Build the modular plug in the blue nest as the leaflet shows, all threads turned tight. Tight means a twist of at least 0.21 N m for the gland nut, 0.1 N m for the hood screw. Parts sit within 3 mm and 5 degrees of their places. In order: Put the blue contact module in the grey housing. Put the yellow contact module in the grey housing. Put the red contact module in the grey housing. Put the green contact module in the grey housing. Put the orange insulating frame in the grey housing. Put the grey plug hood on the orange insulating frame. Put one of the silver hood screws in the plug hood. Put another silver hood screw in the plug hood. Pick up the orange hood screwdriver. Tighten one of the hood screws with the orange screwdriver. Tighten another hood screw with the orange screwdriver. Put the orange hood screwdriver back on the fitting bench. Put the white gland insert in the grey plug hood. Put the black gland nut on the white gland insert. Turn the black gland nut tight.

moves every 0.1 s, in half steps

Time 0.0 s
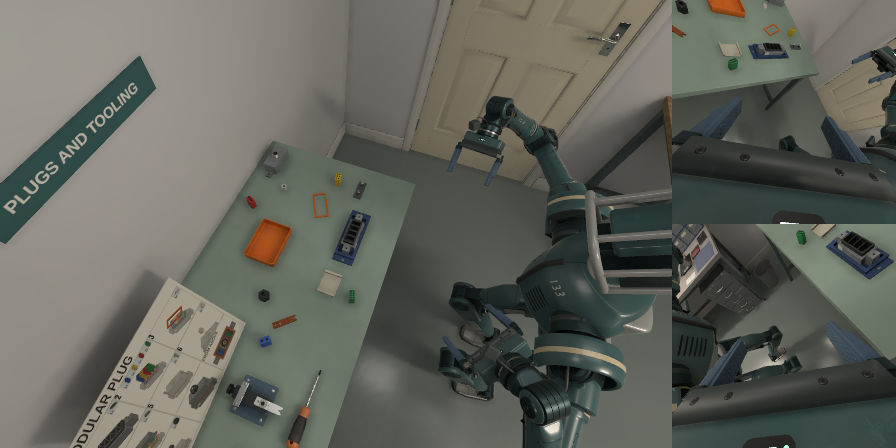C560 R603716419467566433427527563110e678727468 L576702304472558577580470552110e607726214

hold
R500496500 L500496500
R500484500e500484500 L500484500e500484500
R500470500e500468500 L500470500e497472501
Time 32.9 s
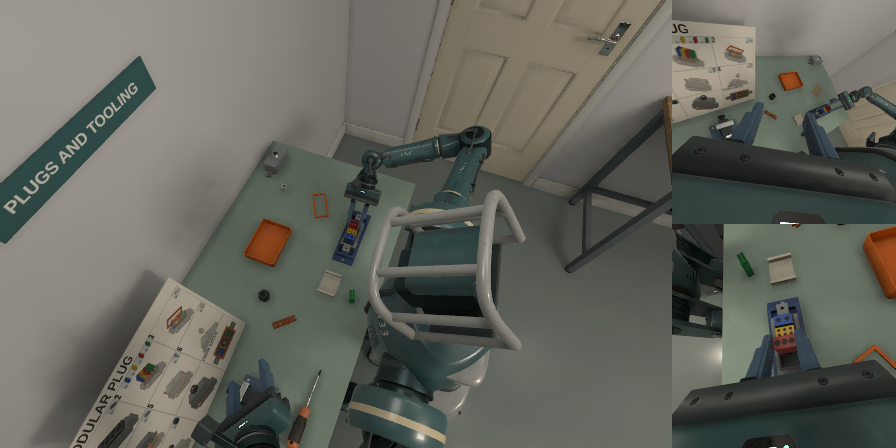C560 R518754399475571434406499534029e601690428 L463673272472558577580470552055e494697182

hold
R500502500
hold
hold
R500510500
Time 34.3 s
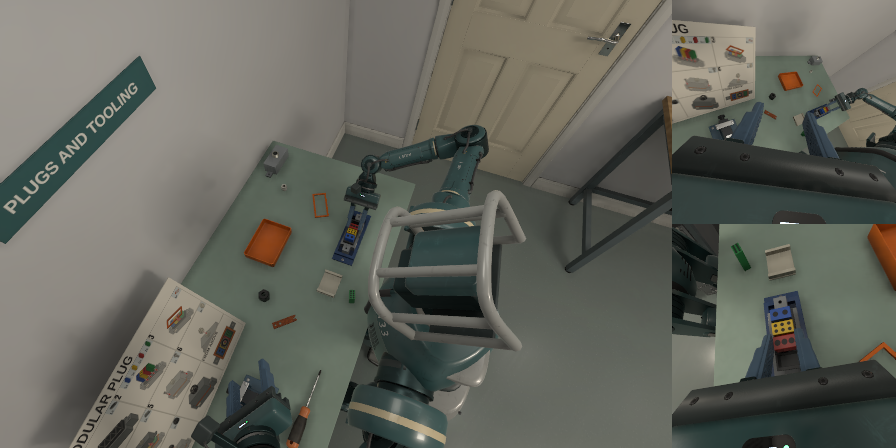C560 R517760399475571434406499534029e599690429 L463673272472558577580470552053e494697182

L500500500
R500500500502500501500
R499482502 L503500503500504500500
R494452504499502502500 L510502516501512503500
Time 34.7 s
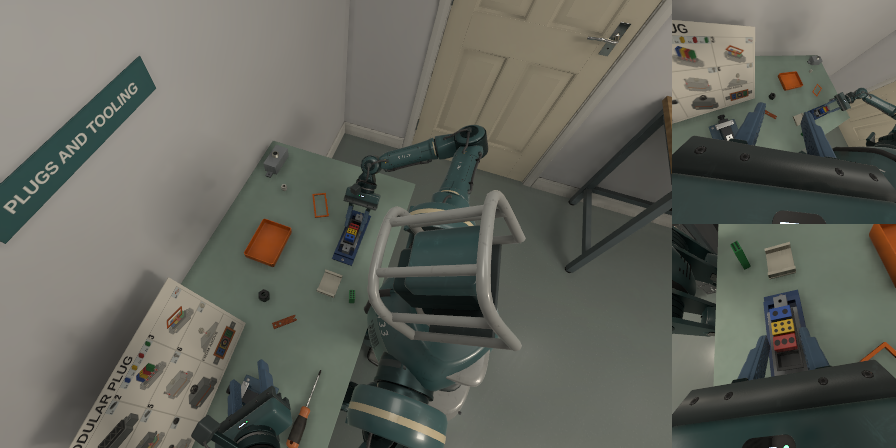C560 R517759399475571434406499534042e599690429 L463674272473558577581470551050e494697182

R477442513491508503500 L518514527501520503500
R453452529481516506500 L527532539503530505500
R439470539477518507500 L531546546503536505500
R446482535481516506500 L531550546503536505500
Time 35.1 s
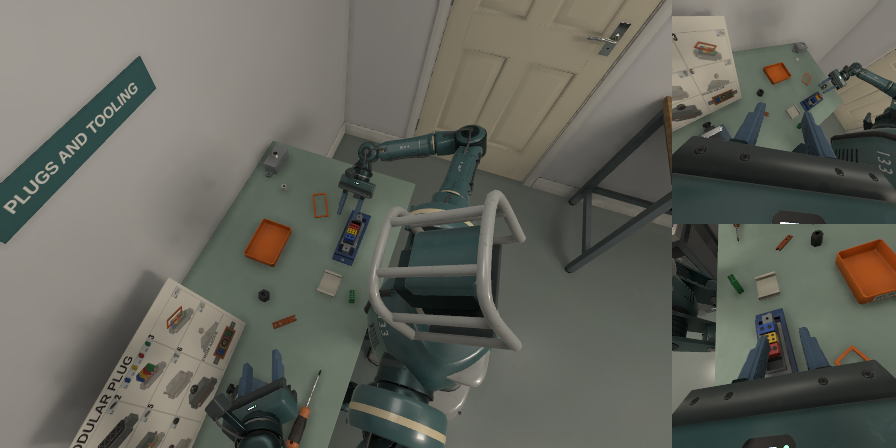C560 R509749405466562429410499543042e597691430 L468679280487556582590472533050e489703185

R466490520488512504500 L534550545502536507500
R487494508 L534550543502538507500
L532550542503538505500
L532552544503536505500
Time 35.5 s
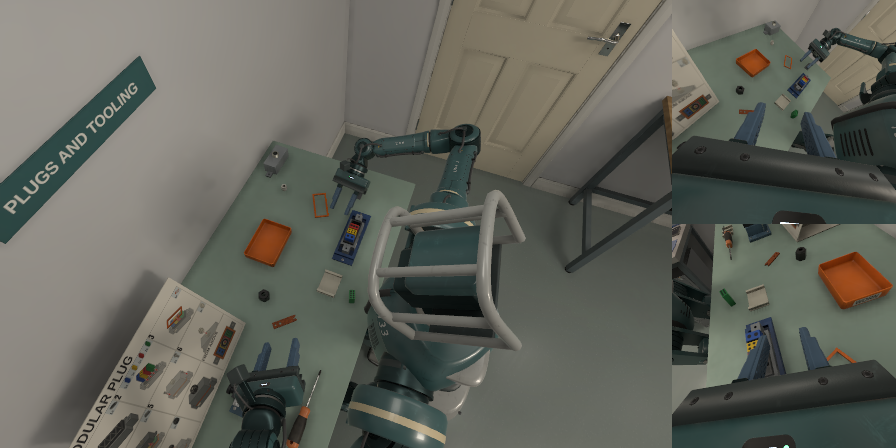C560 R505747407461558428412500547042e595691431 L476690290508554584597476507050e484713192

L532550542503536505500
L532550542502536507500
L532550542502536507500
L533550540503536505500
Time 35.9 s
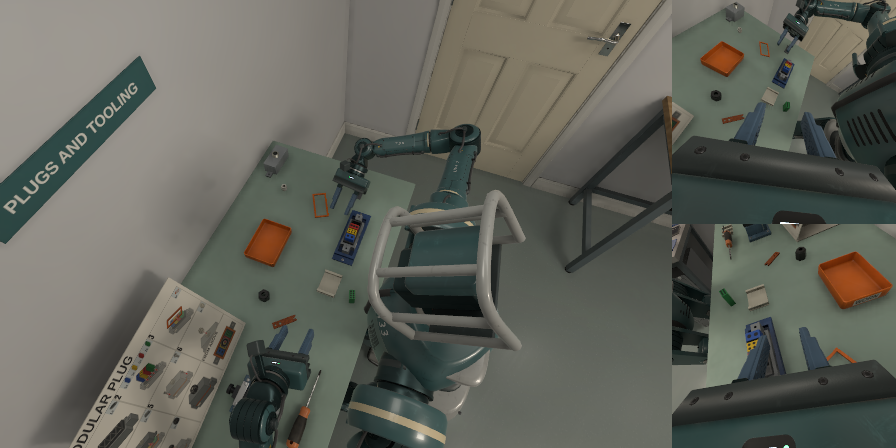C560 R505747407461558428412500547042e595691431 L483701299527553580596481480050e479723201

L531550540503536505500
L531552540502536507500
L531552540502536507500
L532550538502536507500
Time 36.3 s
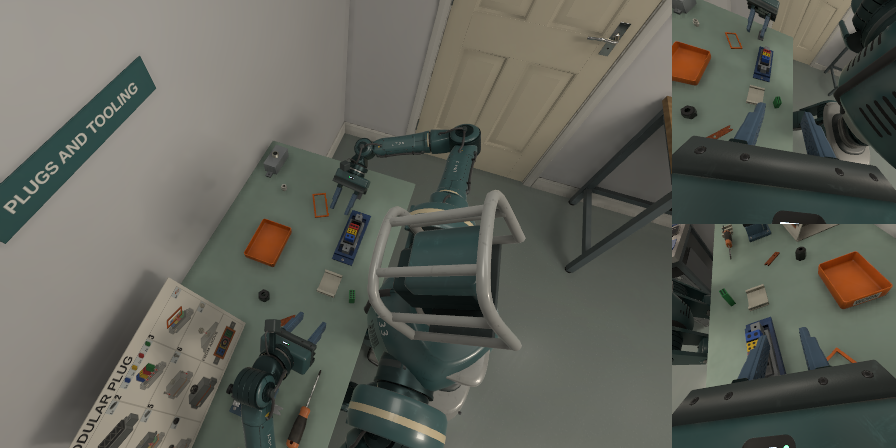C560 R505747407461558428412500547042e595691431 L490713308546553571588486454050e475731213

L532550538503536505500
L530552537503534505500
L529552539502534507500
L529550539502536507500
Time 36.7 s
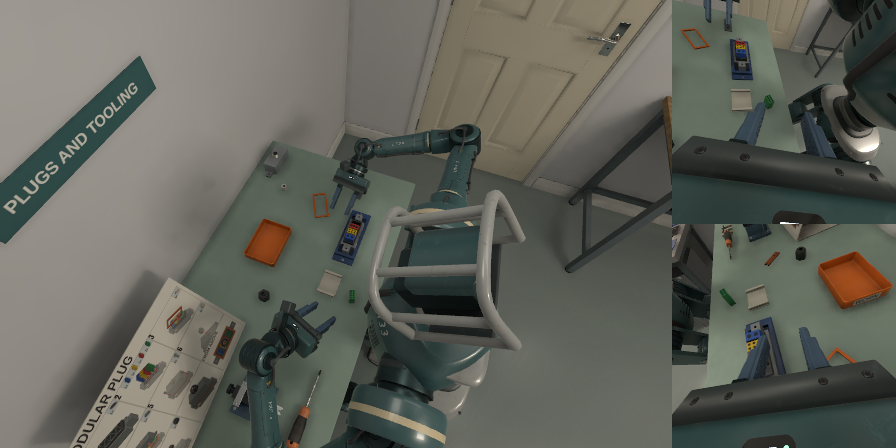C560 R505747407461558428412500547042e595691431 L497724316561554558573490432050e474738225

L528550537502536507500
L528550537502536507500
L528552537503536505500
L528552537503534505500
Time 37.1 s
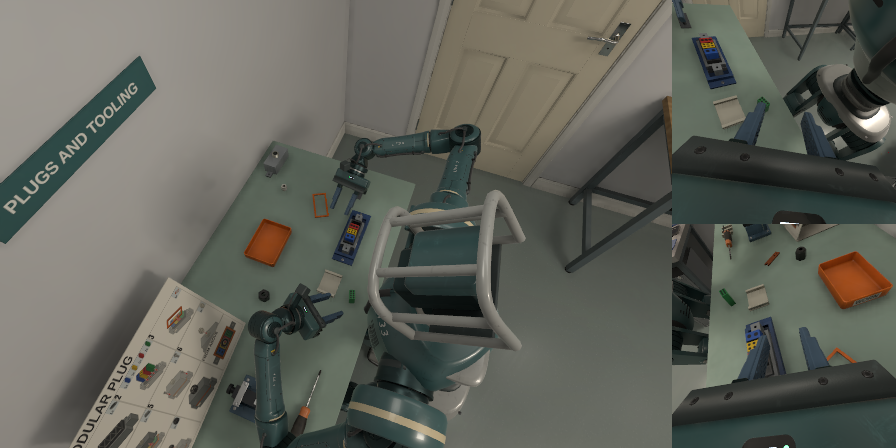C560 R505747407461558428412500547042e595691431 L503733323571556542555494416050e473742239

L526552536502534507500
L525550538502536507500
L525550538502536507500
L525552538502534507500
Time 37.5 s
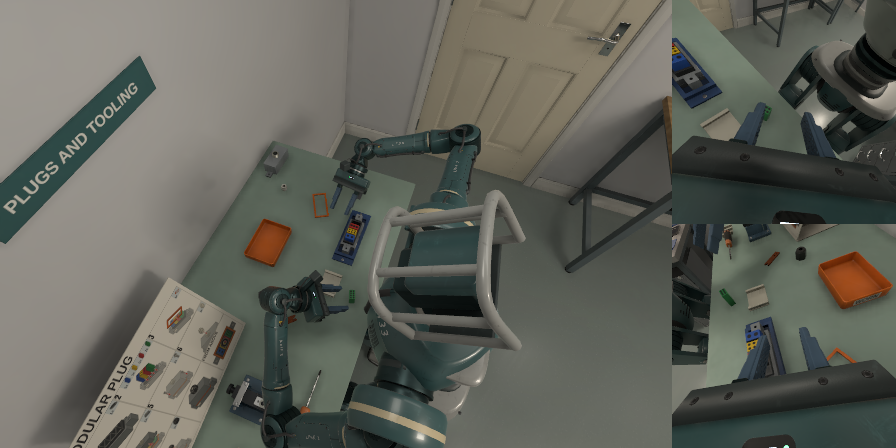C560 R505747407461558428412500547042e595691431 L510746333578559521527498404050e473744253

L526552536502534507500
L523550537503536505500e498486565
L519548532503530505500e493480553
L512546521501518504500e500490532
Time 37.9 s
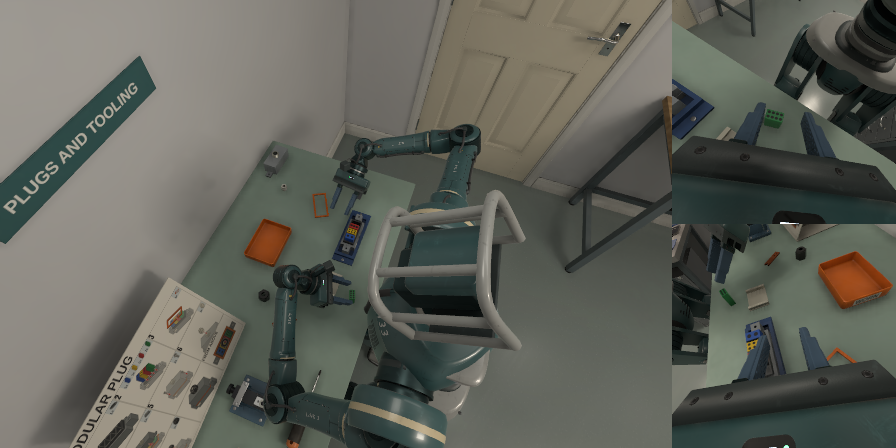C560 R505748407461558428412500547042e595691431 L515757340578562502502500400050e473741266

L506534508501508503500
L501516503
hold
hold
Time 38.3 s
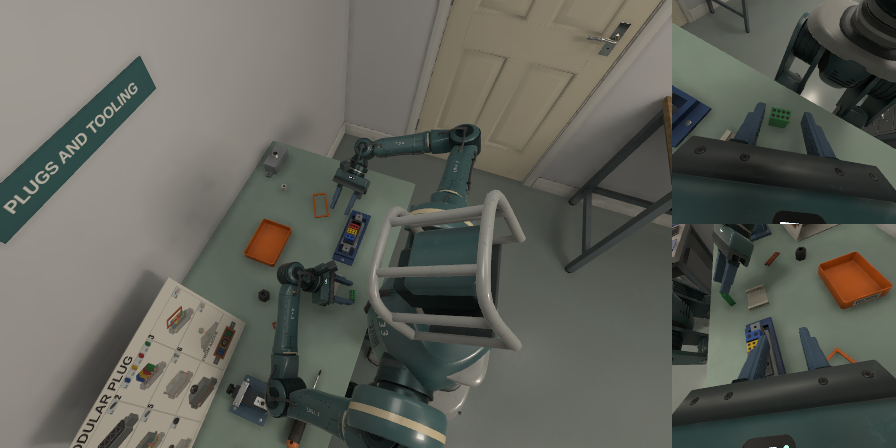C560 R505747407461558428412500547042e595691431 L516761341578563499498501400050e474742268

L508510503
L516518503
L518520504
L514518502
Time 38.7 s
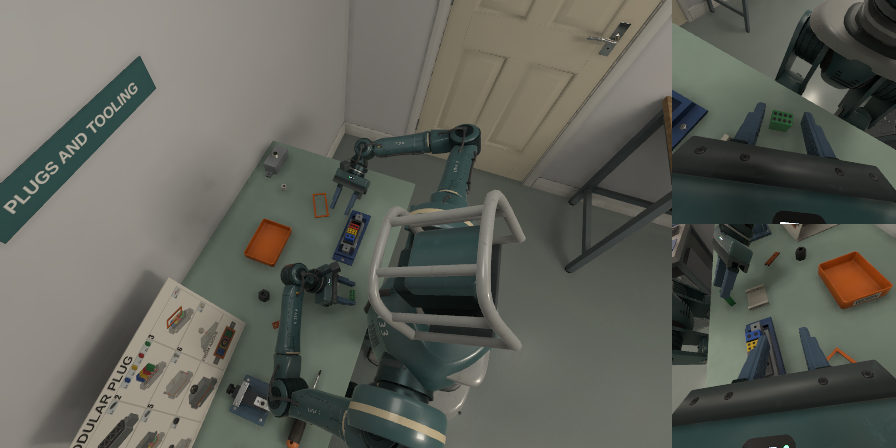C560 R505747407461558428412500547042e595691431 L519764342578563499498501400050e475743268

L508512503
hold
hold
hold
L500500500501498498460
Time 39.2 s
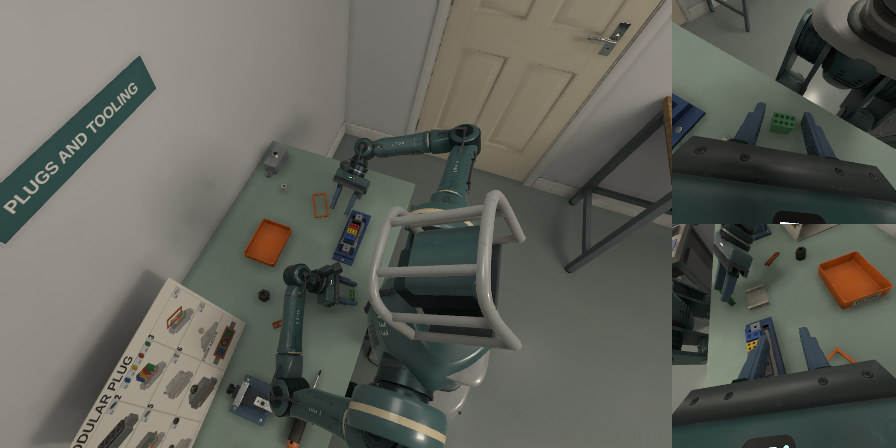C560 R505747407461558428412500547042e595691431 L520766342578563499498501400050e476744268

L500500500501500498460
L500500500500500500460
L500500500500500500463
hold
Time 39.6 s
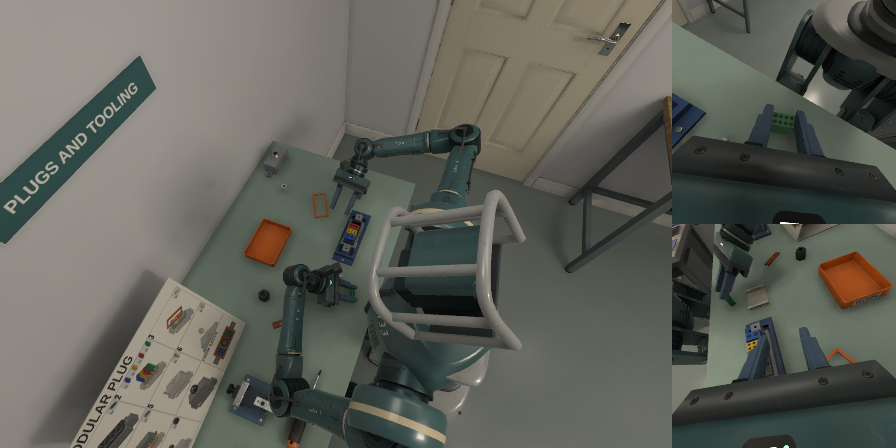C560 R505747407461558428412500547042e595691431 L520766342578563500499501400029e476744268

hold
L500490500
L500474500
L500466500
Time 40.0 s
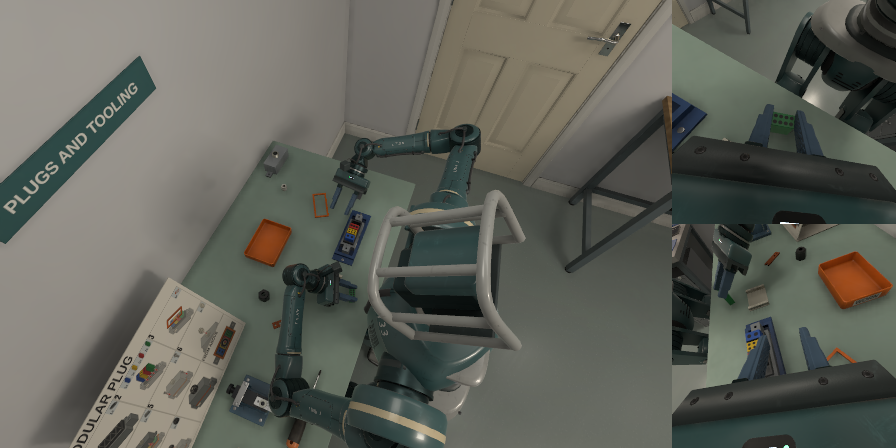C560 R505747407461558428412500547042e595691431 L520763342578562500499501400029e475743268

L500466500
L500476500
L500488500
hold
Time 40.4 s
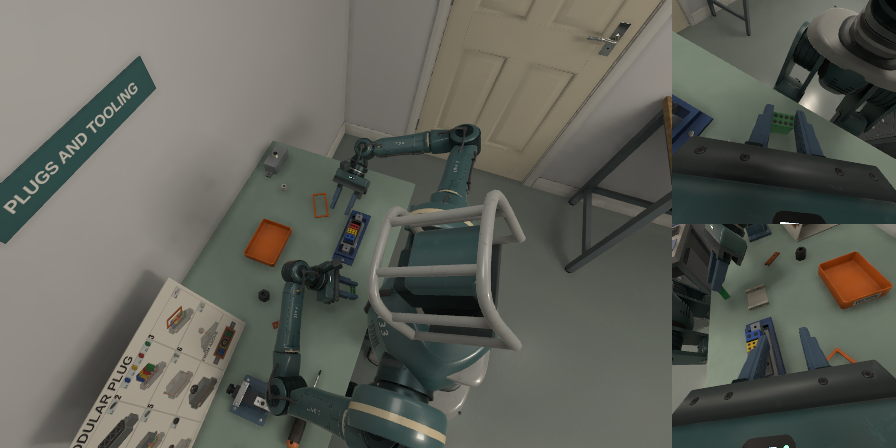C560 R505747407461558428412500547042e595691431 L520758342578562500499501400029e474742269

hold
hold
B499499500
B498496500
R500500500 B496491500
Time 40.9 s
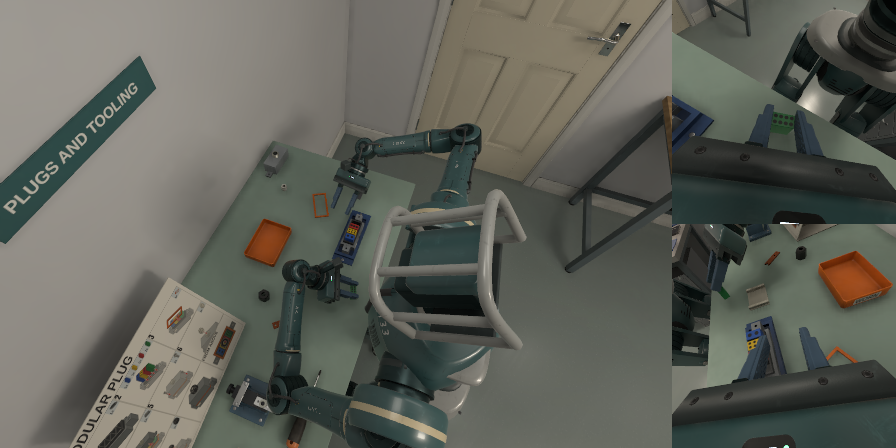C560 R506747408461558428412500547042e595691432 L520758343578562500499501400029e475741270

B495486500
B493481500
B491477500
B490473500
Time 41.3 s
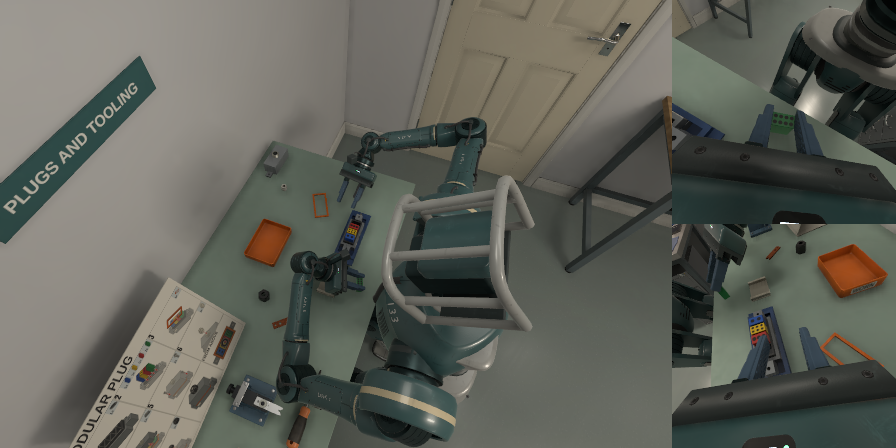C560 R511747415461558428412500547042e600691438 L526758350578562500499501400029e480742276

B489470500
B488468500
B486466499
R500500500 B486464499
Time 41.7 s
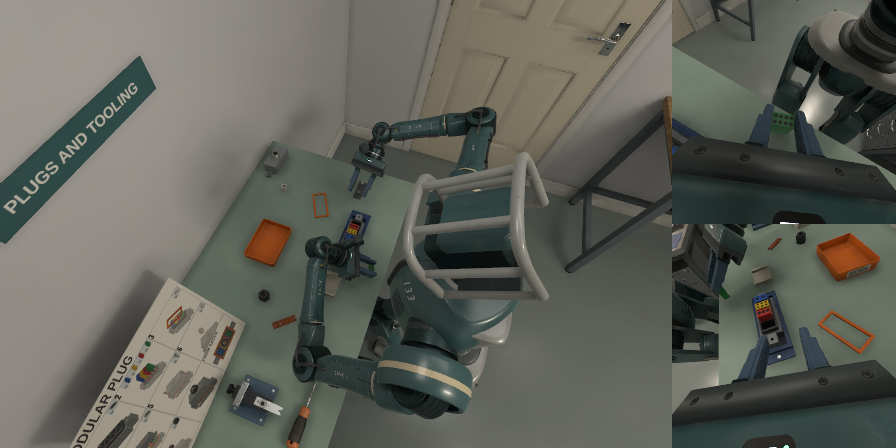C560 R521747427461558428412500547042e610691449 L536758362578562500499501400029e489742287

B486462500
B486462500
B485462500
B486464500
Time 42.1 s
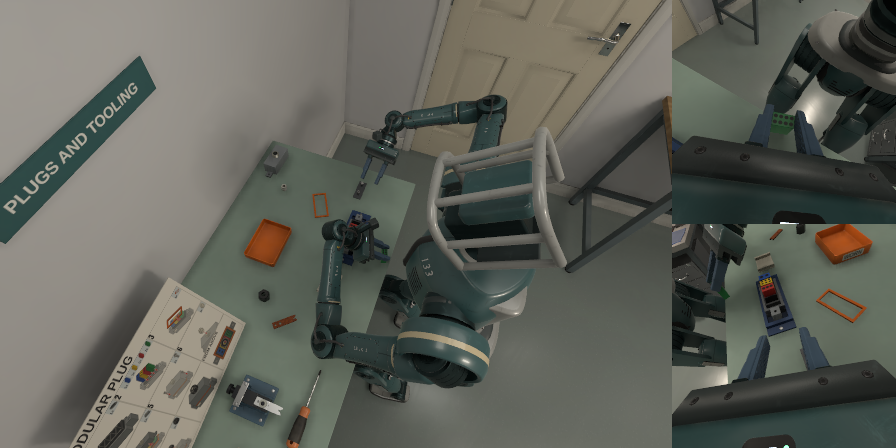C560 R532747441461558428412500547042e621691463 L547758376578562500499501400029e500742301

B486465500
B487467500
B488470500
B490473500
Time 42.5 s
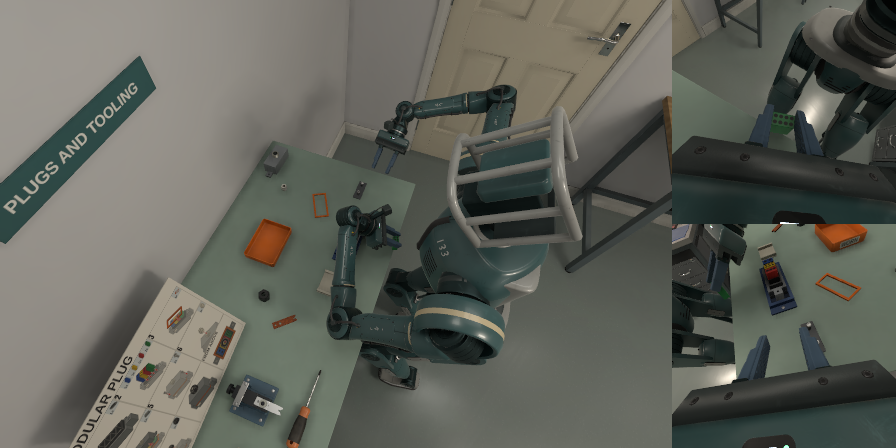C560 R542747452461558428412500547042e631691475 L557758387578562500499501400029e510741313

B491477499
B493481499
B495485500
B496490500
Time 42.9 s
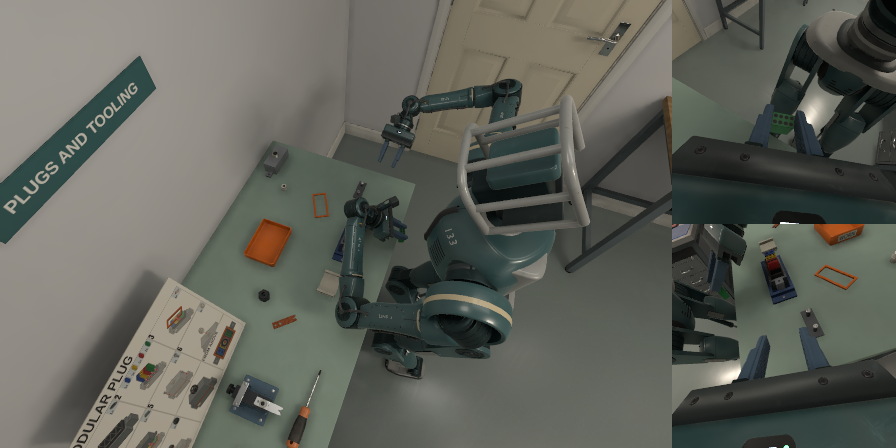C560 R547747459461558428412500548042e637691482 L562758394578562499498501400029e516741320

B498495500
hold
hold
hold
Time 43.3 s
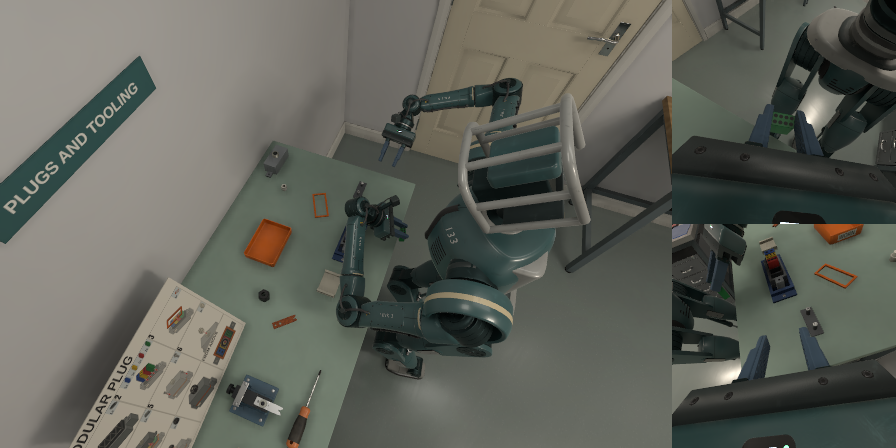C560 R547747459461558428412500548042e638691483 L562758394578562500498501400029e517741321

hold
L492488504500492500500
L483476507500484500500
L472476510500474500500
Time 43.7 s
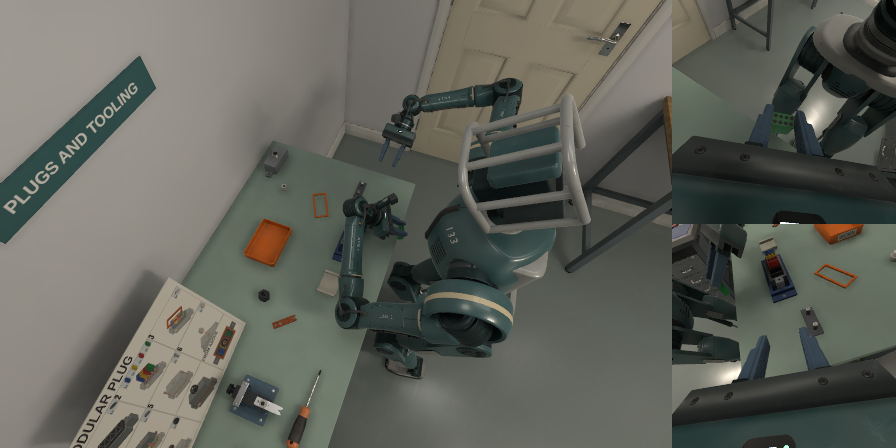C560 R548747459461558428412500548042e638691483 L560755395578562506506501400029e516741320

L464484513500466500500
L459488516501462498500
L459488516500462500500
L459488516500464500500
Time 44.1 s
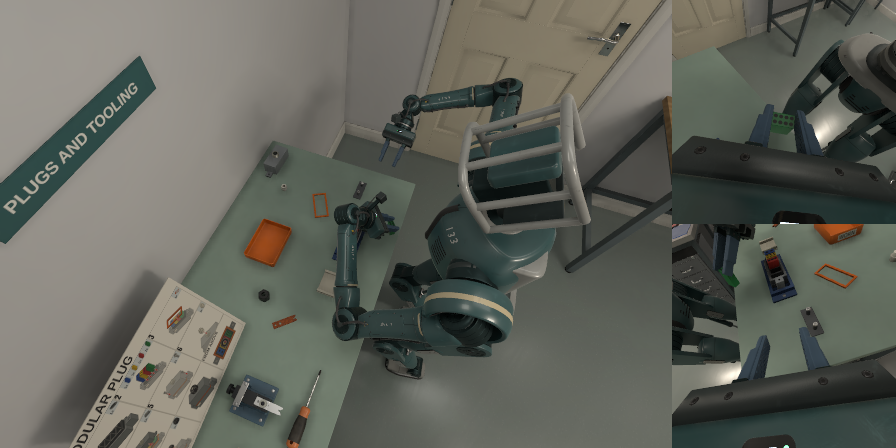C560 R548747459461558428412500548042e638691483 L551752398573562527534501406029e514741313

L459488516500464500500
L460490514500462500500
L460488514502462501500
L458488513502464501500
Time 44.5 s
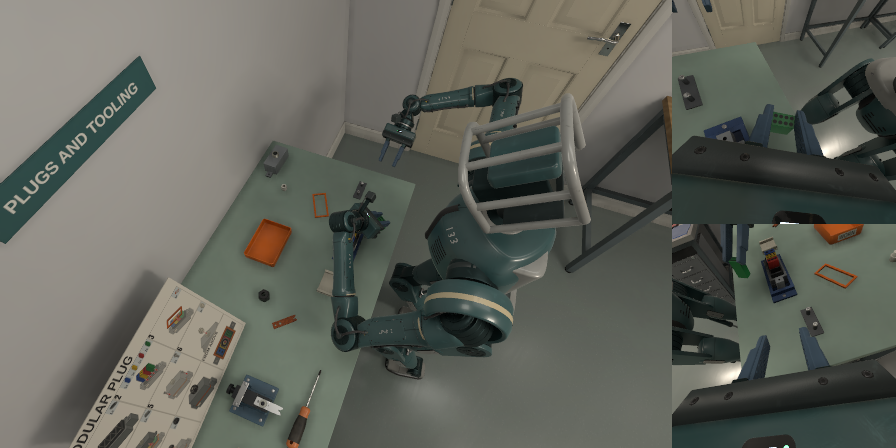C560 R548747459461558428412500548042e638691483 L542750402563562546558501419029e513741307

L457488515500464500500
L457488515500464500500e504504482
L456490513500462500500
L456490513500462500500
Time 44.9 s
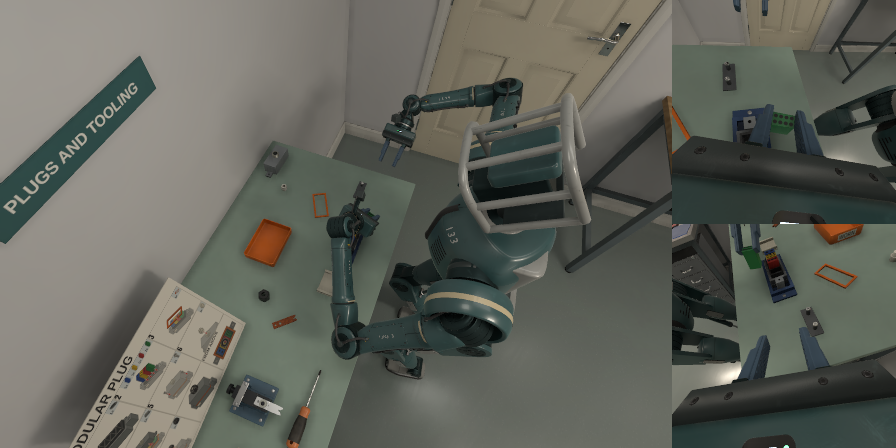C560 R548747459461558428412500548042e638691483 L532747405548562562578501438029e514742302

L456488513500464500500
L454488512500464500500
L458490511500464500500
L470506507500474500500
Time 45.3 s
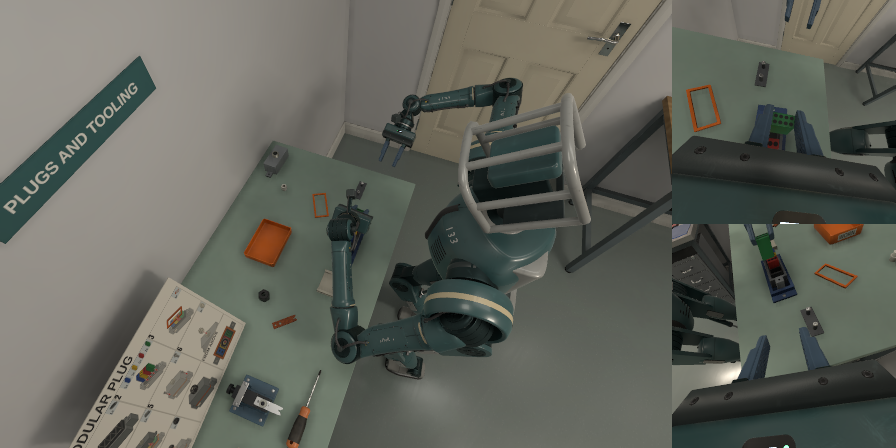C560 R548747459461558428412500548042e638691483 L523745407531562572592500460029e514741300

L482520504500486500500
L491518501500494500500
hold
hold
hold
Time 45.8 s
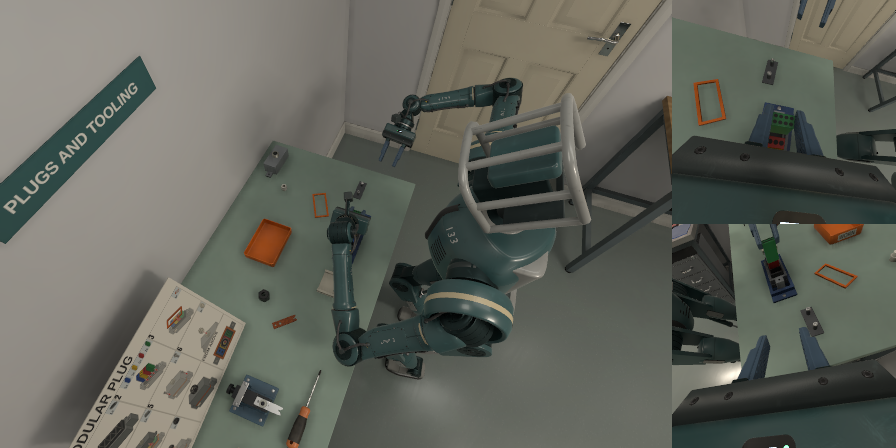C560 R548747459461558428412500548042e638691483 L522748407528562573593500464029e515743298

L500508500
L500516500
L500522500
L500522500498500499500
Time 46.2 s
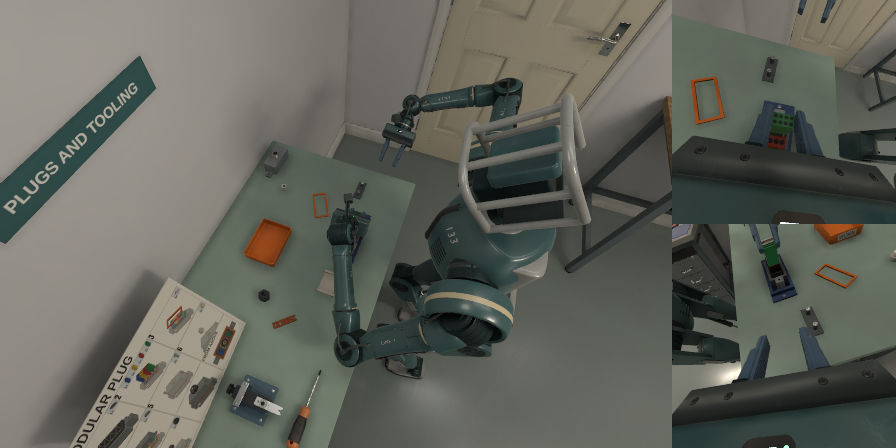C560 R548747459461558428412500548042e638691483 L522751407528562573593500464029e516744298

L500520500
L500518500
L500516500
L500514500
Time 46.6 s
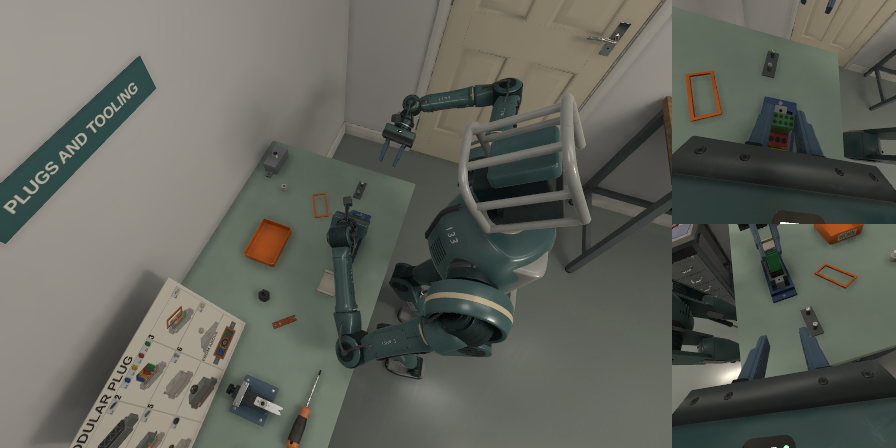C560 R548747459461558428412500548042e638691483 L522755407528563573593500464029e517745297

L500508500
hold
hold
L500510500
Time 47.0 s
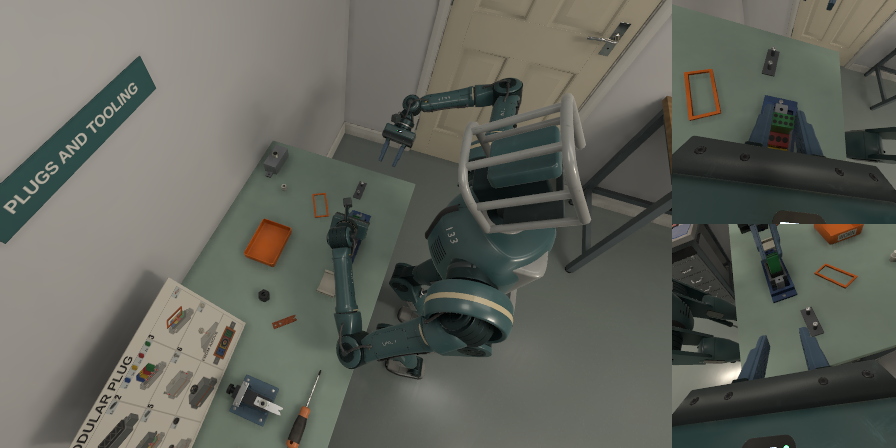C560 R548747459461558428412500548042e638691483 L522756407528563573593500464029e517745297

L500522500
L500526500
L500522500
L500514500
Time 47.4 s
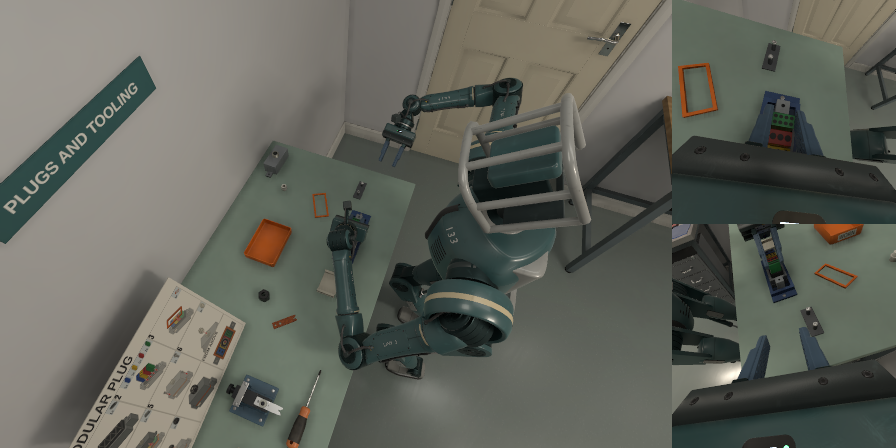C560 R548747459461558428412500548042e638691483 L522761407528563573593500464029e519746296

hold
hold
L500500500500500500540
L500500500500500500540
